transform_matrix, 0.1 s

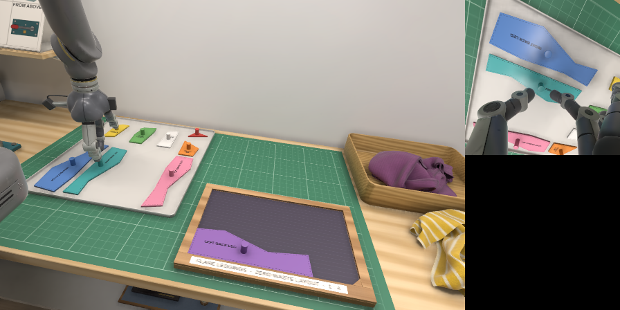R 446 -51 65, 5 1 -100, 96 27 5, 28, tips 0 -27 176, 30 125 157, 0 25 178, -30 122 160. Camera -227 -450 485, 86 3 -50, 8 -99 8
matrix: -0.273 0.961 0.052 0.446 0.962 0.272 0.013 -0.051 -0.002 0.053 -0.999 0.065; gripper: 0.028; thumb: 0.000 -0.027 0.176; index: 0.030 0.125 0.157; middle: 0.000 0.025 0.178; ring: -0.030 0.122 0.160

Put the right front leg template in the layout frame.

matrix: -0.272 0.961 0.051 0.446 0.962 0.272 0.013 -0.051 -0.002 0.053 -0.999 0.052; gripper: 0.029; thumb: 0.000 -0.027 0.175; index: 0.030 0.124 0.157; ring: -0.030 0.125 0.157
